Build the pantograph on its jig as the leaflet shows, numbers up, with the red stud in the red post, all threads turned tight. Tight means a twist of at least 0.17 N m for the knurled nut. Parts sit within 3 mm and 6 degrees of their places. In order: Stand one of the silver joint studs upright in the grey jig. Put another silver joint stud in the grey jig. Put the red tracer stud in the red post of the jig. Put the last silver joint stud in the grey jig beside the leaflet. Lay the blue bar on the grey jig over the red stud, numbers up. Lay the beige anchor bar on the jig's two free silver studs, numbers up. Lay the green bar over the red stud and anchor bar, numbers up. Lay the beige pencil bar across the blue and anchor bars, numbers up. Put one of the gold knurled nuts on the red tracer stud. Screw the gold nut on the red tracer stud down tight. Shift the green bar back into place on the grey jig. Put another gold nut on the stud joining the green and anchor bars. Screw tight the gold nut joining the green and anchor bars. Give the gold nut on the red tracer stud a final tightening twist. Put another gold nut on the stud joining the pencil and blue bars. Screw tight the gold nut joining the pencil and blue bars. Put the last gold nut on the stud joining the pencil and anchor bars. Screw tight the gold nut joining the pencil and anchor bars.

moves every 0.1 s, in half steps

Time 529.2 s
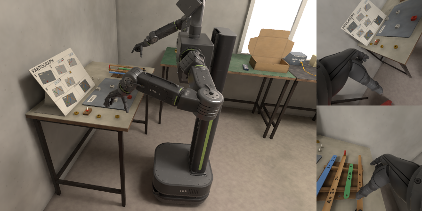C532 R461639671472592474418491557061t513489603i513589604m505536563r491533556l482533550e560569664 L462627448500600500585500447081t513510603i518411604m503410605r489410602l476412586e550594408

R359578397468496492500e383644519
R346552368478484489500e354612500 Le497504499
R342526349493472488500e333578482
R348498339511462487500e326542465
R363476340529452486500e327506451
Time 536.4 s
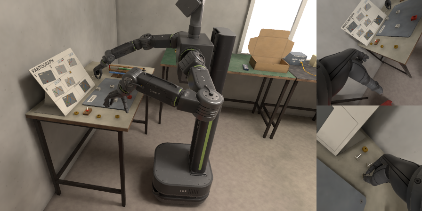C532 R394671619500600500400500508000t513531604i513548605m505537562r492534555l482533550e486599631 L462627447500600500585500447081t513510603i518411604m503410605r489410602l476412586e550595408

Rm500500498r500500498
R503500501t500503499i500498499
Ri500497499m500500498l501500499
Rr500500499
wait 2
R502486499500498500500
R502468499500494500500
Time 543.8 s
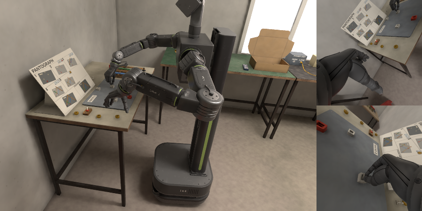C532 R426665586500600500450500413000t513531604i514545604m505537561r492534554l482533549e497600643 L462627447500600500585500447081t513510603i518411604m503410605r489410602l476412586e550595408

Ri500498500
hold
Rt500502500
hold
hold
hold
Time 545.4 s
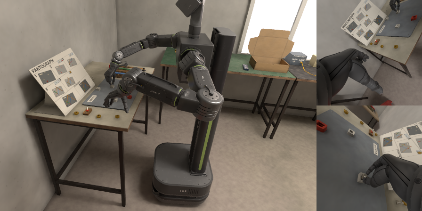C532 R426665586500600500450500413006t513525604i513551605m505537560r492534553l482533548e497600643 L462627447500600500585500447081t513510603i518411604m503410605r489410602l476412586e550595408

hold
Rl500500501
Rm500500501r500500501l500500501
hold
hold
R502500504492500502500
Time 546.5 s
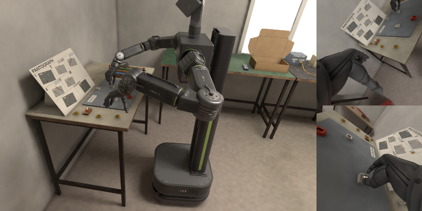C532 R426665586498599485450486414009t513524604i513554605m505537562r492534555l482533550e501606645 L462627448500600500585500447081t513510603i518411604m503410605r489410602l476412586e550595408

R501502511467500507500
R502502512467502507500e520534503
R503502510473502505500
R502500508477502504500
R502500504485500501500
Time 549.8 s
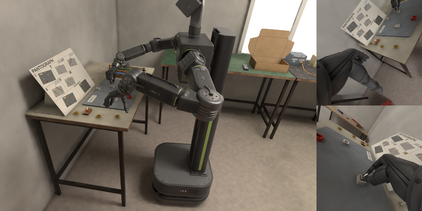C532 R426664587496595470450472418000t513532604i514547605m505537559r492534552l482533547e503609646 L462627448500600500585500447081t513510603i518411604m503410605r489410602l476412586e550595408

R502494495528500496500
R502496495528500496500
R502496495528500496500
R502496495525500496500
R503496496520500496500e478474489
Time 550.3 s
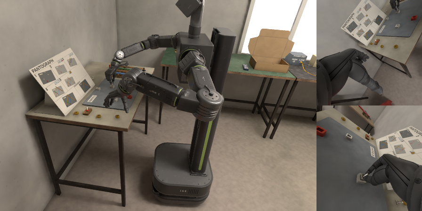C532 R426664586499600491450491414000t513532604i514547605m505537559r492534552l482533547e500603646 L462627447500600500585500447081t513510603i518411604m503410605r489410602l476412586e550595408

R501498497515500499500
R502498499511500499500
hold
R503498501504500500500
hold
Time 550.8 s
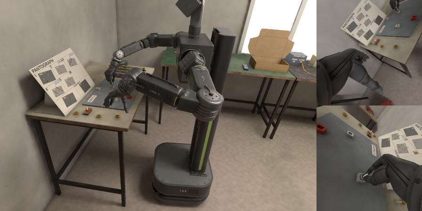C532 R426664586500600497449497414000t513532604i514547605m505537559r492534552l482533547e498600645 L462628447500600500585500447081t513510603i518411604m503410605r489410602l476412586e550595408

hold
hold
hold
R503498501497502499500
R501498502494506501500
R502500504492510502500
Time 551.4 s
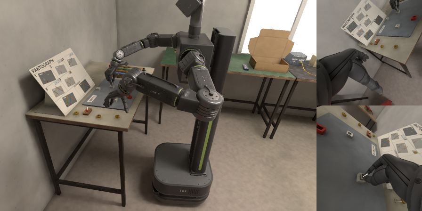C532 R426664586499600496448496415000t513532604i514547605m505537559r492534552l482533547e498600645 L462628447500600500585500447081t513510603i518411604m503410605r489410602l476412586e550595408

R502500504490514503500
R502500504490514503500
R502502504492512502500
R501504502
R500504500
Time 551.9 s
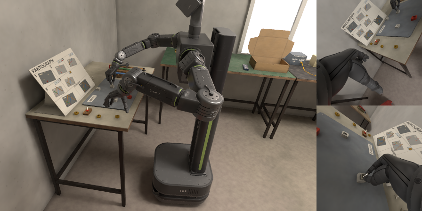C532 R426664587498600491441491419000t513532604i514547605m505537559r492534552l482533547e500601646 L462627448500600500585500447081t513510603i518411604m503410605r489410602l476412586e550595408

R502504499
R503506501
R503506501
R503506501
R503504501
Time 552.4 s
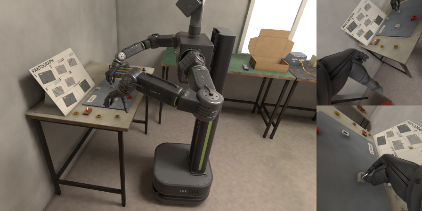C532 R426666587498600490441491420000t513532604i514547605m505537559r492534552l482533547e500601646 L462627448500600500585500447081t513510603i518411604m503410605r489410602l476412586e550595408

hold
hold
hold
Rt501502500i500499500
Rt500501500
Rt500499500i500501500
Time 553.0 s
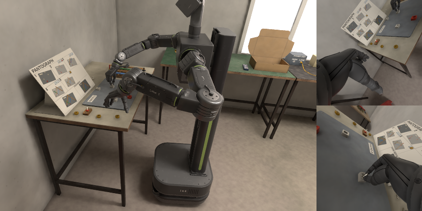C532 R426666587498600491441491420000t513532604i513548606m505537559r492534552l482533547e500602646 L462627447500600500585500447081t513510603i518411604m503410605r489410602l476412586e550595408

Rt500498500
Rt500498500i500502500
Rt500497500i500503500
Rt500495500i499506500m500500501
Rt500495500m500500502r500500502l500500501
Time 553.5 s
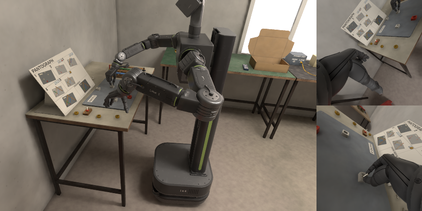C532 R426666587498600491441491420001t513529604i513550605m505537559r492534552l482533547e500602646 L462627447500600500585500447081t513510603i518411604m503410605r489410602l476412586e550595408

Rt500496500
Rm500500502r500499502
Ri500501500r500500501l501500501
Rr500500501l501500501
Rr500500501l500500501
Rl500500501
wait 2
R501478502
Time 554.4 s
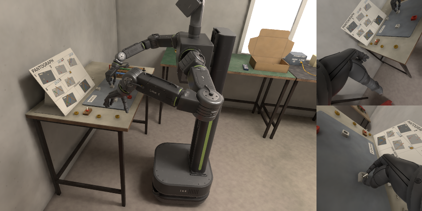C532 R426666587498600491441491420008t512525604i513554605m505537562r492534555l482533550e500602646 L462627447500600500585500447081t513510603i518411604m503410605r489410602l476412586e550595408

R501452502
R500422500e501462511
R502404499e502452512
R503410501
R503428501
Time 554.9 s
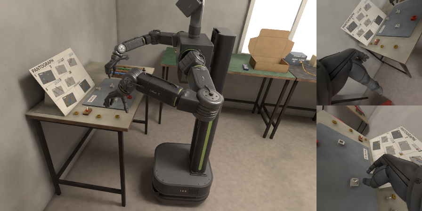C532 R426651587497600491441491420008t512525604i513554605m505537562r492534555l482533550e501595649 L462627447500600500585500447081t513510603i518411604m503410605r489410602l476412586e550595408

R503456501
hold
hold
hold
hold
B500499501
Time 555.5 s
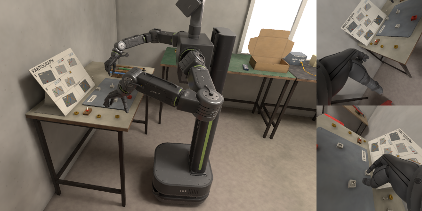C532 R426647587498600491441491420008t512525604i513554605m505537562r492534555l482533550e501592649 L462627448500600500585500447081t513510603i518411604m503410605r489410602l476412586e550595408

B501493510
B504482526
B507470543
B509461555
B510456562
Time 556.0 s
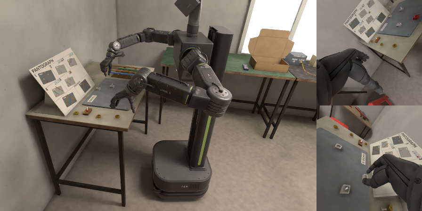C532 R420647582498600491449491414008t512525604i513554605m505537562r492534555l482533550e486593653 L469628447500600500589500455081t513510603i518411604m503410605r489410602l476412586e562595419

B510456563
B509460557
B508468546
L503500496 B505479531
B502491514
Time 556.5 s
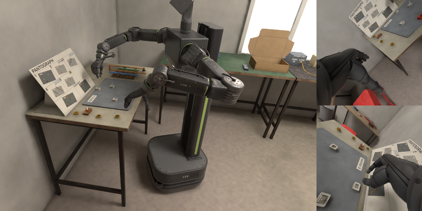C532 R408647573501599490468491406008t512525604i513554605m505537562r492534555l482533550e461592655 L484627451500600500597500474081t513510603i518411604m503410605r489410602l476412586e580595440

hold
hold
hold
hold
hold
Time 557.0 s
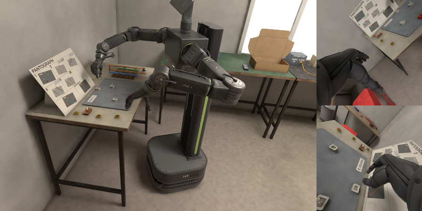C532 R408647572501600490469491405008t512525604i513554605m505537562r492534555l482533550e460592654 L485627451500600500597500476081t513510603i518411604m503410605r489410602l476412586e581595441

hold
hold
R495500516502512499500
R484504538502524499500
R473508567504544500500
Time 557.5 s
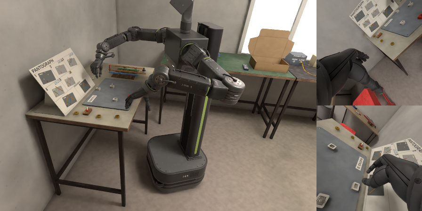C532 R407647574500600491464492407008t512525604i513554605m505537562r492534555l482533550e461592656 L485627451500600500597500476081t513510603i518411604m503410605r489410602l476412586e581595441

R461512592508558498500
R453514610508572498500
R448518622510580497500
R446518623510584497500e522488527
R442518616510580497500e513488516
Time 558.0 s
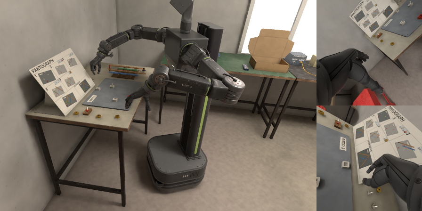C532 R397650595500600497425498434008t512525604i513554605m505537562r492534555l482533550e466590663 L485627451500600500597500476081t513510603i518411604m503410605r489410602l476412586e581595441

R440516585508560498500
R438514557504540500500
R447512529
R460510515503510501500
R475506504501506502500
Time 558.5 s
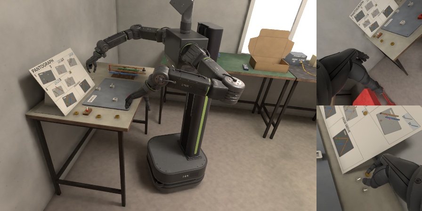C532 R386654607501600499409500459008t512525604i513554605m505537562r492534555l482533550e464590661 L485627451500600500597500476081t513510603i518411604m503410605r489410602l476412586e581595441

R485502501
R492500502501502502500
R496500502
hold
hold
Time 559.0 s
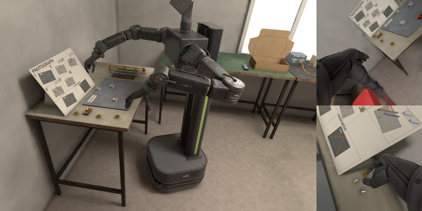C532 R383654607500600500408500460008t512525604i513554605m505537562r492534555l482533550e463590659 L485627451500600500597500476081t513510603i518411604m503410605r489410602l476412586e581595441

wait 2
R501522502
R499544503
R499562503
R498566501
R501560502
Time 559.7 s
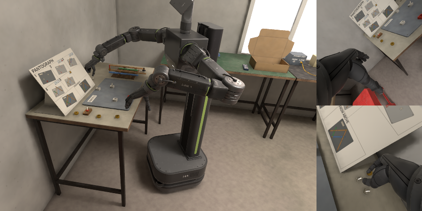C532 R383663607500600500408500460008t512525604i513554605m505537562r492534555l482533550e462594657 L485627451500600500597500476081t513510603i518411604m503410605r489410602l476412586e581595441

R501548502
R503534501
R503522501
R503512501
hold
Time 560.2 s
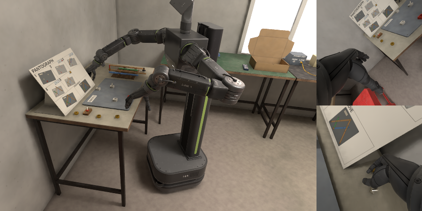C532 R383670607500600500408500460008t512525604i513554605m505537562r492534555l482533550e462597656 L485627451500600500597500476081t513510603i518411604m503410605r489410602l476412586e581595441

R501502502
hold
hold
hold
R503476501500496500500
R503452501500490500500
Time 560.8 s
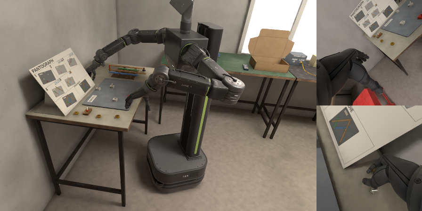C532 R383669608500600500409500459008t512525604i513554605m505537562r492534555l482533550e462597656 L485627451500600500597500476081t513510603i518411604m503410605r489410602l476412586e581595441

R502422508500472500500
R502406520500452500500
R502420538500442500500
R501450552500440500500
R501476552497452499500
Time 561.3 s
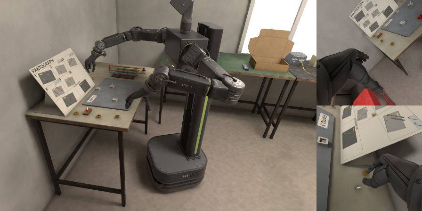C532 R383655612500600501424501435008t512525604i513554605m505537562r492534555l482533550e464593660 L485627451500600500597500476081t513510603i518411604m503410605r489410602l476412586e581595441

R501490543497466499500
R502496529498478501500
R502498517500486500500
R501498511500492500500
hold
